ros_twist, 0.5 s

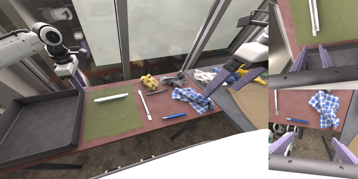R 277 -390 1023, 0 0 -100, 0 -100 0, 128. L 530 171 916, 0 0 -100, -100 0 0, 38. Base. Head -14 49. Camera 146 -19 1276, 64 -16 -75, -25 -97 0

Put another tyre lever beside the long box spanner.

right_twist: {linear: {x: 0.000, y: 0.000, z: 0.000}, angular: {x: 0.00, y: 0.00, z: 0.00}}
right_gripper: {position: 0.128}
left_twist: {linear: {x: 0.012, y: 0.050, z: 0.003}, angular: {x: -0.01, y: 0.00, z: 0.00}}
left_gripper: {position: 0.041}
cmd_vel: {linear: {x: 0.000, y: 0.000}, angular: {z: 0.000}}
head: {pan: 0.00, tilt: 0.00}
